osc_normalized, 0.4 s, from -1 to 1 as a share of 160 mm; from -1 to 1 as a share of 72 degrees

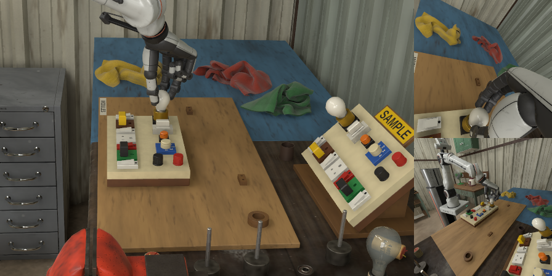R 615 -6 129, -1 1 -100, 78 62 -1, 36, tips 21 36 177, 34 93 178, 9 95 178, -14 58 82, -31 58 74. Base. Camera 55 -1556 755, 37 83 -41, 92 -38 6

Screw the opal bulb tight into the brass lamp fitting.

[-0.001, -0.003, 0.001, 0.000, 0.003, -0.311, 0.69, 0.000, 0.000, 0.000, 0.000, 0.000, 0.000, 0.000, 0.000, 0.000, -0.001, 0.009, -0.003, -0.001, 0.004, -0.006, 0.000, 0.000, 0.000]
